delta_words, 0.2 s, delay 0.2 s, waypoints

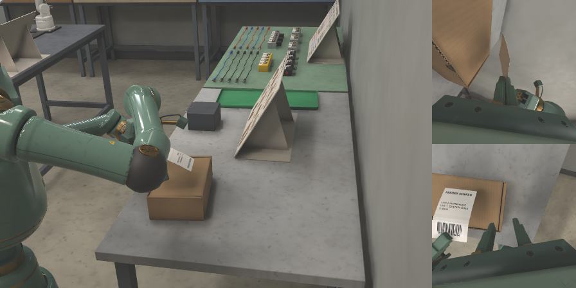R -168 642 1117, 15 99 5, 25 1 -97, 37. L -197 639 1235, 72 13 -68, 19 -98 1, 0. Base. Camera 805, -2 45 89, 100 4 0

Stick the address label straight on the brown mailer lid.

R right 67 down 4 near 1 cw 20 L right 20 down 9 near 4 tipright 1 open 1 B500500500
